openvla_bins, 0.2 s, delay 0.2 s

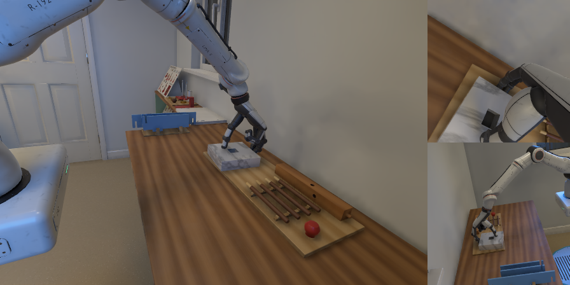R 106 18 874, -30 91 30, 91 17 38, 108, tips 22 0 177, 33 129 178, 9 130 178, -14 57 94, -30 55 85. Base. Camera 404, 6 -92 -38

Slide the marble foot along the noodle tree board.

136 114 124 128 128 128 182 128 134 128 128 129 128 128 129 128 128 128 128 128 128 128 128 128 128
